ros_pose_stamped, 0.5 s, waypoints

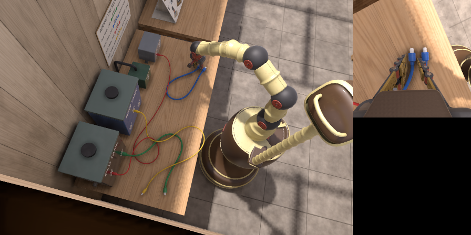R 548 -276 41, -6 -26 -96, -98 21 1, 30. Base. Camera 347 668 1454, 11 -35 -93, -90 -43 5
pose: {position: {x: 0.5483, y: -0.2760, z: 0.0409}, orientation: {x: 0.624, y: -0.770, z: 0.081, w: 0.106}}
gripper: {position: 0.0296}
base: {forward: 0.0000, left: 0.0000, turn_left: 0.000}

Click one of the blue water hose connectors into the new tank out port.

pose: {position: {x: 0.5472, y: -0.2758, z: 0.0251}, orientation: {x: 0.624, y: -0.770, z: 0.082, w: 0.105}}
gripper: {position: 0.0000}
base: {forward: 0.0001, left: 0.0000, turn_left: 0.001}
